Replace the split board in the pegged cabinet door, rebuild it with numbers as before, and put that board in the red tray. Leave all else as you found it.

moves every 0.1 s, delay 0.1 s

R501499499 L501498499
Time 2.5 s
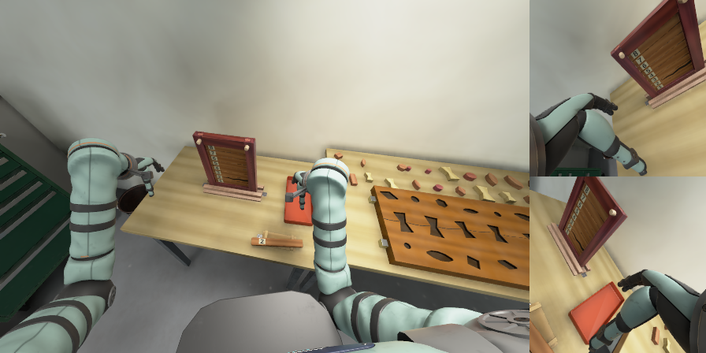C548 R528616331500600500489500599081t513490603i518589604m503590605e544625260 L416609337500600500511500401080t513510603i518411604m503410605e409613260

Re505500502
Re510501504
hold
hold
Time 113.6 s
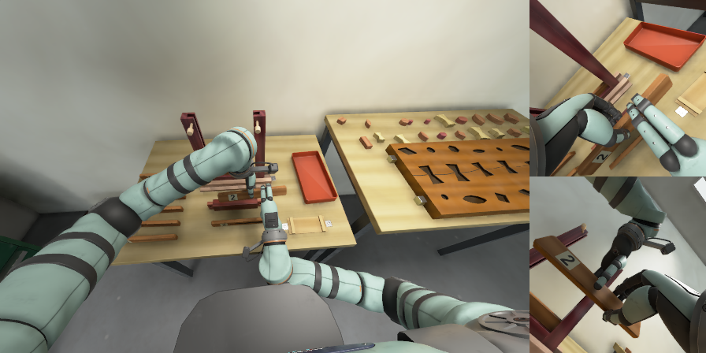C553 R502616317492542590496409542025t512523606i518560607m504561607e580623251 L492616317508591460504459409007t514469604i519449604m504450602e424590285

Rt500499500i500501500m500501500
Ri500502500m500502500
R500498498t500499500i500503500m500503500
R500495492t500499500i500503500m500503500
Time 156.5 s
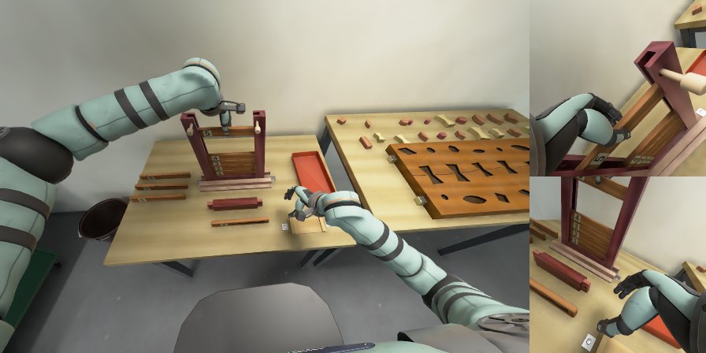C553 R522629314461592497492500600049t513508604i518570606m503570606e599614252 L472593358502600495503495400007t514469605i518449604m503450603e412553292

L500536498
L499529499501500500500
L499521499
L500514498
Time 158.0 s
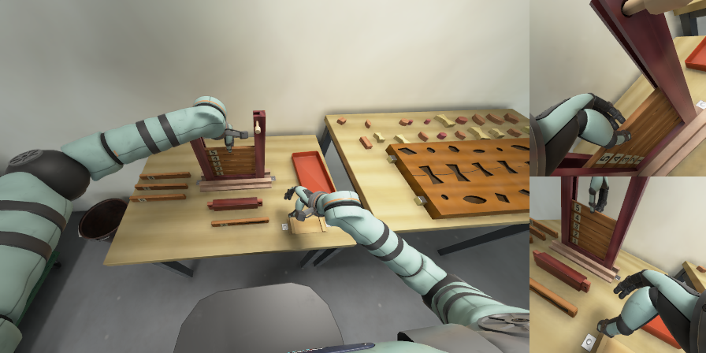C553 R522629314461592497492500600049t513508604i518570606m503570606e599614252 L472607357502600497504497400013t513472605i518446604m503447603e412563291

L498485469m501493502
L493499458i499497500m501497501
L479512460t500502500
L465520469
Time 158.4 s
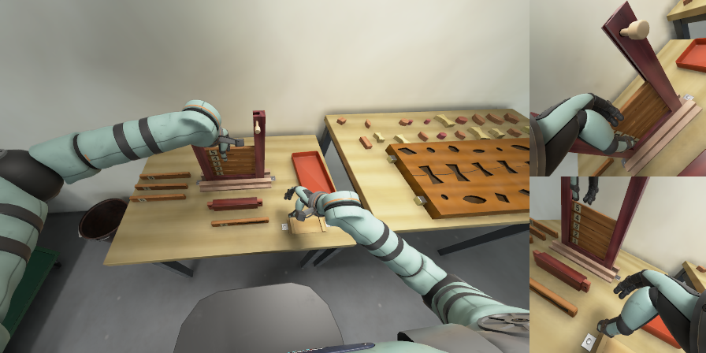C553 R522629314461592497492500600049t513508604i518570606m503570606e599614252 L469604344502600498504498400030t513482605i518439605m503440605e404560288

L459524475499500501500
L457525479m500499500
L456525483
L456525487
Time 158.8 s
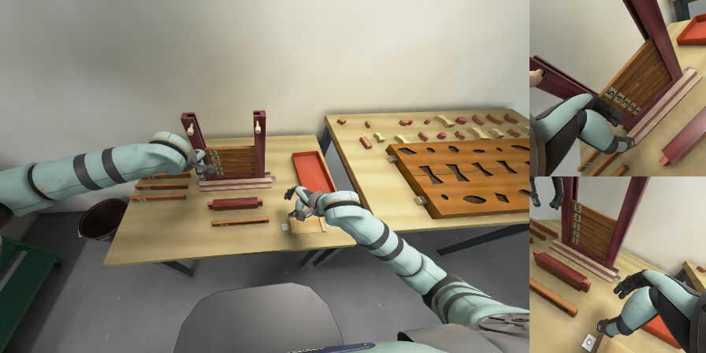C553 R522629314461592497492500600049t513508604i518570606m503570606e600614253 L452615333501600497504497400030t513482605i517439605m504440605e389564275

L455525492
L454525496
L454524500500500501500
L454524503
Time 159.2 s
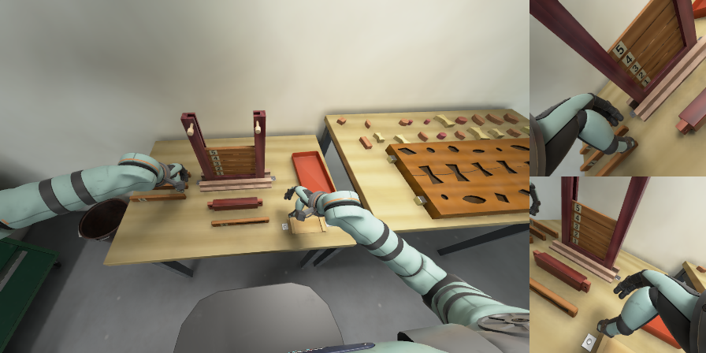C553 R522629314461592497492500600049t513508604i518570606m503570606e600614253 L431627331501600497504496400030t513482605i517439605m504439605e378566261

L454524504
L455523504
L457522504
L461520504e498501496
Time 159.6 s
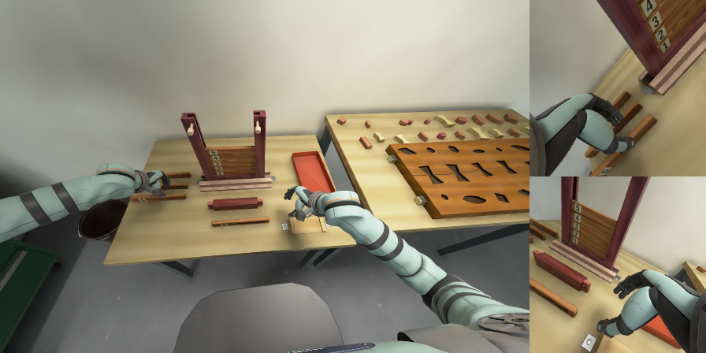C553 R522629314461592497492500600049t513508604i518570606m503570606e600614253 L411638333501600496504496400030t513482605i517439605m504439605e374567253

L470515502500500501500
L480509501
L491504500
hold
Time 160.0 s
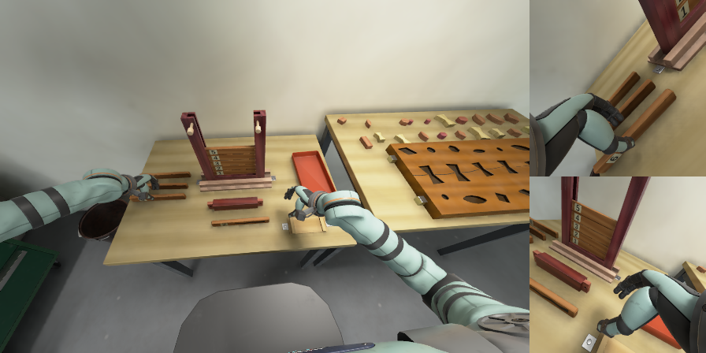C553 R522629314461592497492500600049t513508604i518570606m503570606e600614253 L399645334500600496504496400030t513482605i517439605m503439605e373567251

hold
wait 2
L501498500
L502497500
hold
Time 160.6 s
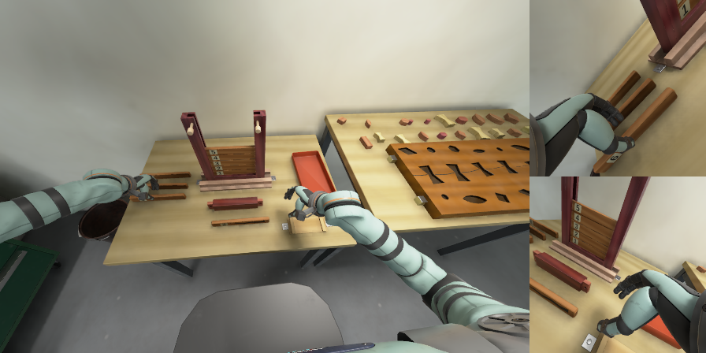C553 R522629314461592497492500600049t513508604i518570606m503570606e600614253 L399645334500600496504496400030t513482605i517439605m503439605e373567251

L501498499
hold
hold
L500504499
L499509499500501499500
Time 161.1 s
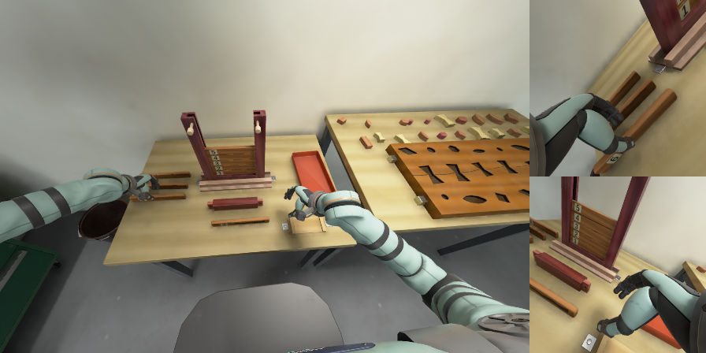C553 R522629314461592497492500600049t513508604i518570606m503570606e600614253 L399645334500600496504496400030t513482605i517439605m503439605e373567251

L499512499
L500513499500501499500
L500512499
L501510498
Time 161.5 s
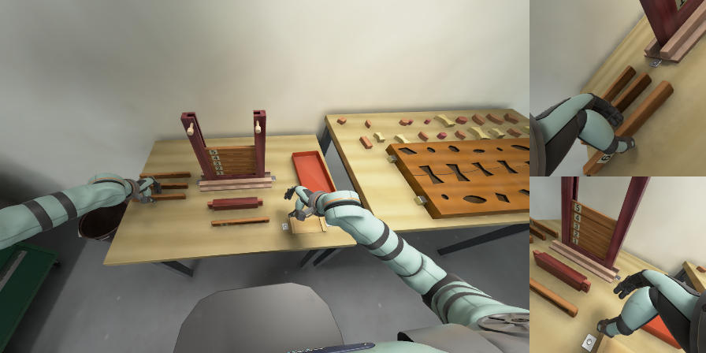C553 R522629314461592497492500600049t513508604i518570606m503570606e600614253 L398651334502600496503496400030t513482605i517439605m503439605e374570252

L501505498
hold
hold
Lt500492500i500503501m500503501
Lt500491499i501505500m500505499
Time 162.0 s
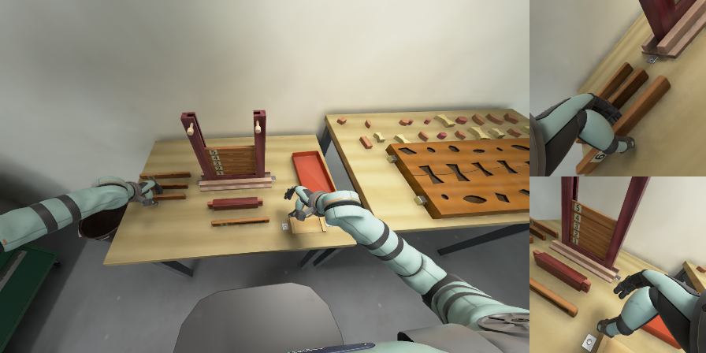C553 R522629314461592497492500600049t513508604i518570606m503570606e600614253 L399653334502600496503496400030t513482605i517439605m503439605e375572252

Lt500491499i501507499m500507498
Lt501491499i501507499m500507498
Lt501492499i500507498m500506498
Lt501492499i500507498m500506498
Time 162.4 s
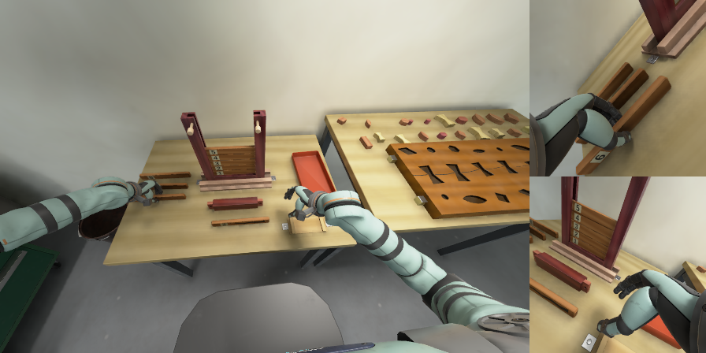C553 R522629314461592497492500600049t513508604i518570606m503570606e600614253 L399653334502600496503496400012t514471604i519447605m504446603e375572252

Lt501491498i499507498m500506498
Lt501489497i499507498m500506498
Lt500489497m500506498
Li500507498m500506497
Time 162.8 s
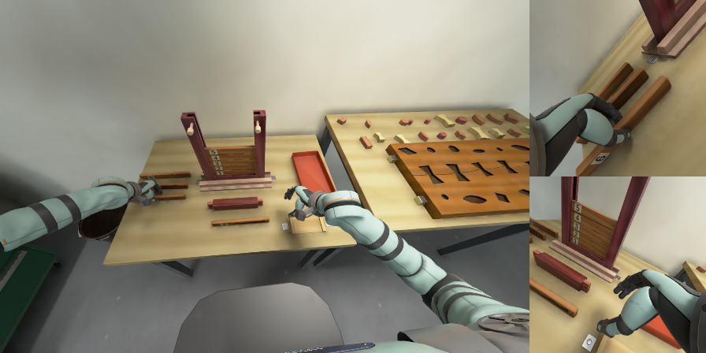C553 R522629314461592497492500600049t513508604i518570606m503570606e600614253 L399653334502600496503496400007t514470605i518449604m503450602e375572252

Lt499488496
hold
L500497500
L501490500
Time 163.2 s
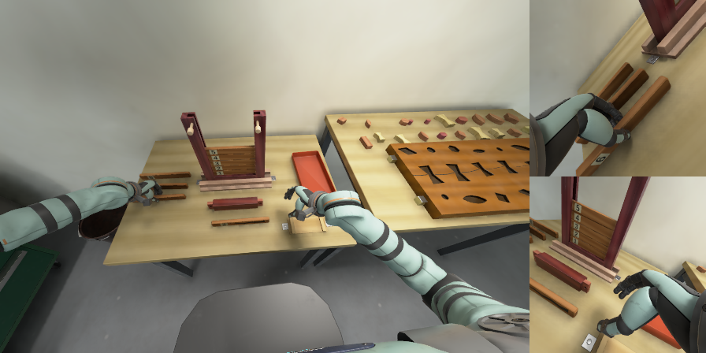C553 R522629314461592497492500600049t513508604i518570606m503570606e600614253 L399653334502600496503496400007t513470605i519450604m503451602e375572252

L501481499
L501473499
L504467498
L512462498
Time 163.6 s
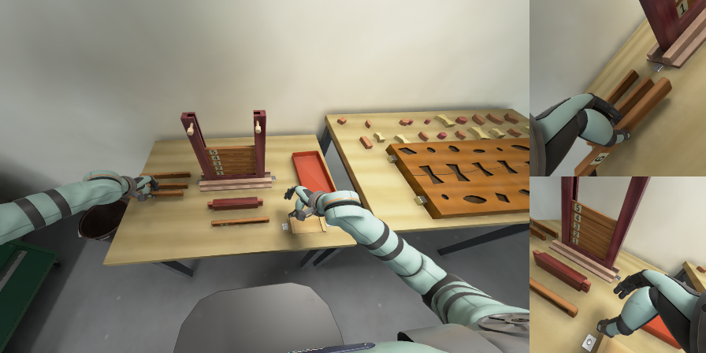C553 R522629314461592497492500600049t513508604i518570606m503570606e600614253 L399644334502600496503496400007t513470605i519450604m503451602e373568251

L519459497
L525455497499500500500
L529453497
L530453496499500500500
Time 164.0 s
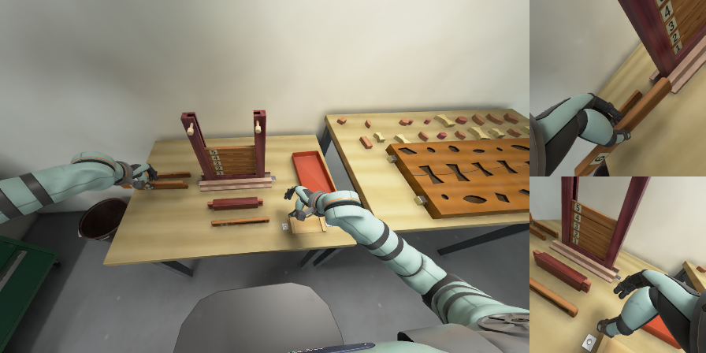C553 R522629314461592497492500600049t513508604i518570606m503570606e600614253 L408626333501600496503496400007t513470605i519450604m503451602e372559250

L530453496499499500500e504479511
L530452496
L530452496499500500500
L530452496498500500500
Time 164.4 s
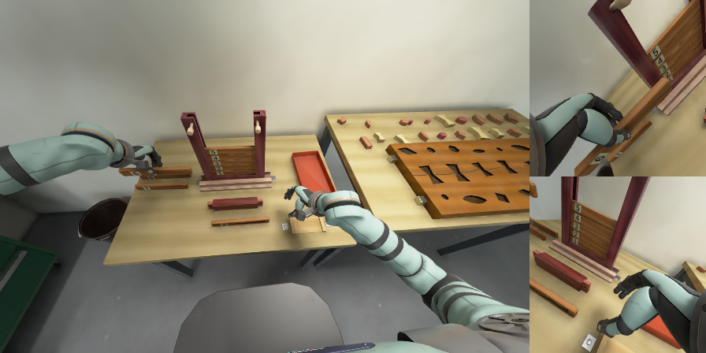C553 R522629314461592497492500600049t513508604i518570606m503570606e600614253 L421606331501600495504495400007t513470605i519450604m503451602e372550254

L530452497
L530453497
L530454497499500500500
L532456501
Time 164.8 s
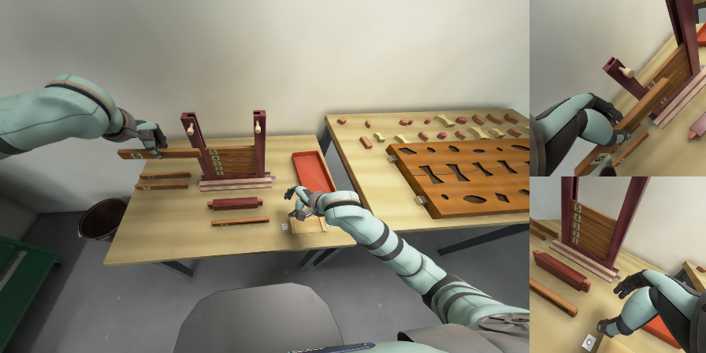C553 R522629314461592497492500600049t513508604i518570606m503570606e600614253 L434585330501600493504493400007t513470605i519450604m503451602e376542260

L535459508499500500500
L538468517
L540478526499500500500
L540487533499500500500
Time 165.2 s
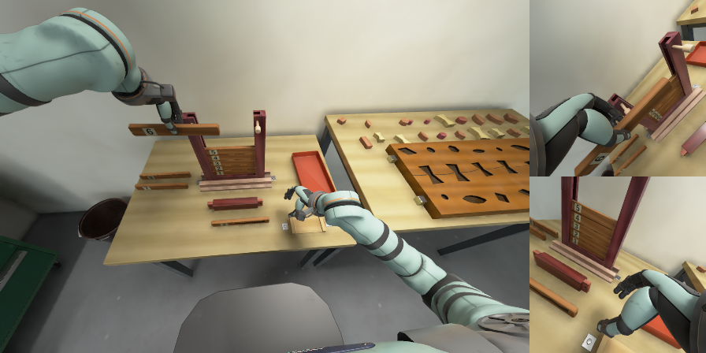C553 R522629314461592497492500600049t513508604i518570606m503570606e600614253 L450570336501600492504492400007t513470605i519450604m503451602e386534273

L539494536
L536498536500499500500
L532500533
L524500525
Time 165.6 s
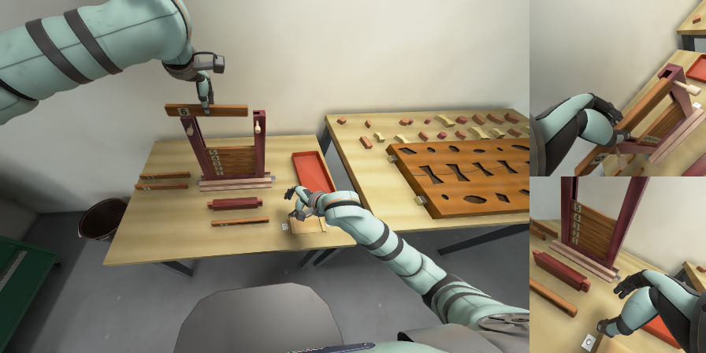C553 R522629314461592497492500600049t513508604i518570606m503570606e599614252 L466567352500599489505489401007t513470605i519450604m503451602e405533287

L516499516
L507499508
hold
L498499499
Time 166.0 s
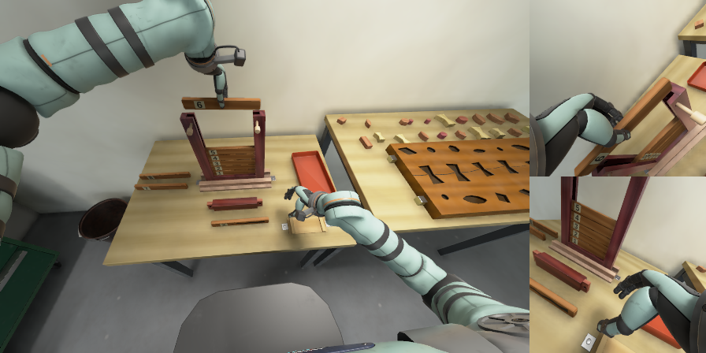C553 R522629314461592497492500600049t513508604i518570606m503570606e599614252 L472568358500599490505490401007t513470605i519450604m503451602e416533292

hold
hold
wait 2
L498499498
hold
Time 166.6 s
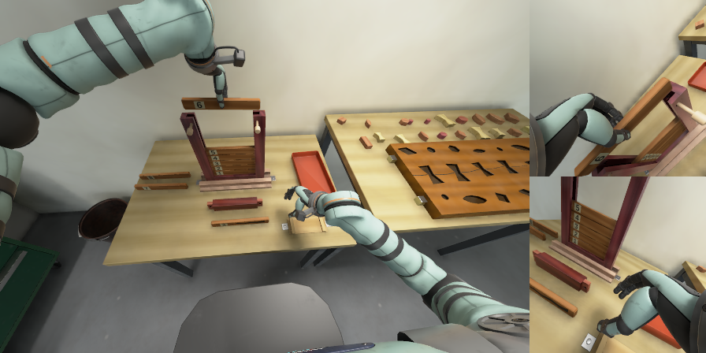C553 R522629314461592497492500600049t513508604i518570606m503570606e599614252 L472568358501600490505490401007t513470605i519450604m503451602e415534292

hold
hold
L499501499498500499500
L499504500497500497500
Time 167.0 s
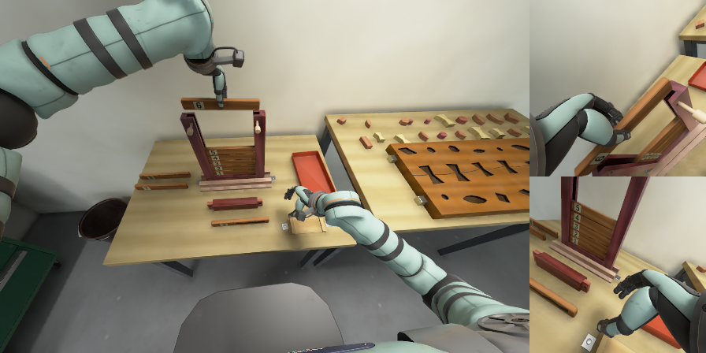C553 R522629314461592497492500600049t513508604i518570606m503570606e600614252 L472568358501600490505490401007t513470605i519450604m503451602e415534292

L499506500497501497500
L498506500498500497500
L498506499499500498500
L499506499
